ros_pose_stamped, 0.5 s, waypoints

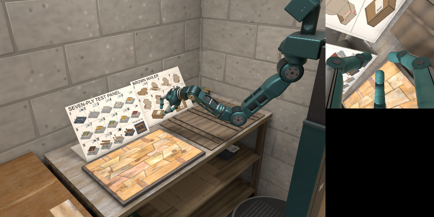R 628 314 135, 54 17 -82, -82 -9 -56, 34, tips 0 -25 152, 22 13 153, -22 13 152. Base. Camera -466 1303 867, 67 -60 -44, -68 -74 -3
pose: {position: {x: 0.6278, y: 0.3143, z: 0.1351}, orientation: {x: -0.722, y: 0.624, z: -0.158, w: 0.254}}
gripper: {position: 0.0343}
thumb: {thumb_x: 0.0000, thumb_y: -0.0253, thumb_z: 0.1523}
index: {index_x: 0.0218, index_y: 0.0126, index_z: 0.1526}
middle: {middle_x: -0.0223, middle_y: 0.0129, middle_z: 0.1523}
base: {forward: 0.0000, left: 0.0000, turn_left: 0.000}

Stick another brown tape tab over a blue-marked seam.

pose: {position: {x: 0.7221, y: 0.1631, z: 0.1772}, orientation: {x: -0.597, y: 0.665, z: -0.279, w: 0.351}}
thumb: {thumb_x: 0.0000, thumb_y: -0.0249, thumb_z: 0.1522}
index: {index_x: 0.0221, index_y: 0.0125, index_z: 0.1523}
middle: {middle_x: -0.0222, middle_y: 0.0130, middle_z: 0.1523}
